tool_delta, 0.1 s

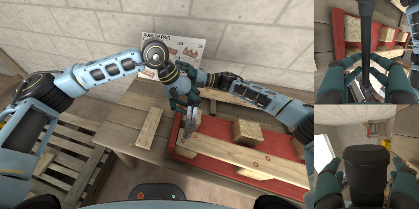R 90 334 442, -98 4 20, 2 100 -7, 112, tips 19 -66 131, 19 66 131, -19 66 131, -19 -66 132. L 117 322 253, 56 82 -16, 80 -58 -14, 13, tips 19 13 130, 19 -16 130, -19 -17 130, -19 13 129. Base. Head 0 50. Camera 515, 0 77 63, 100 0 0

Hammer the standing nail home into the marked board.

R500500500500500500500t500502501i500499500m500499500r500501500 L500501498500500500487t500479489i500534480m500534480r500472483 B500500500 E500500
